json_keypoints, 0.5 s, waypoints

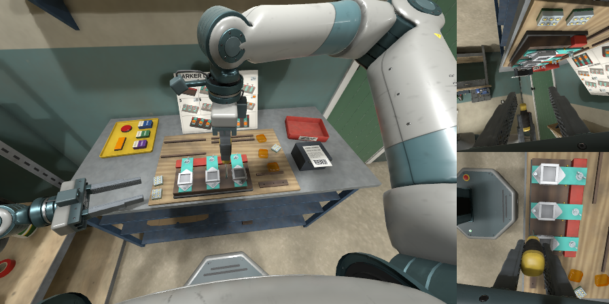R 413 -31 253, 0 0 -100, 99 -11 0, 29. L 374 239 155, 33 -91 -26, 94 34 0, 54. Base. Camera 131 -7 574, 65 -7 -75, -11 -99 0
{"right": {"points": [413.2, -31.1, 372.7, 389.0, -28.2, 252.7, 437.5, -33.8, 252.7]}, "left": {"points": [334.1, 347.5, 186.5, 408.7, 251.5, 155.1, 338.9, 225.9, 155.4]}, "base": [0.0, 0.0, 0.000]}

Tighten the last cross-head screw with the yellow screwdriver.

{"right": {"points": [412.3, -52.8, 372.7, 402.2, -70.6, 252.7, 422.9, -35.8, 252.7]}, "left": {"points": [334.1, 347.3, 186.5, 408.7, 251.2, 155.1, 338.9, 225.7, 155.4]}}
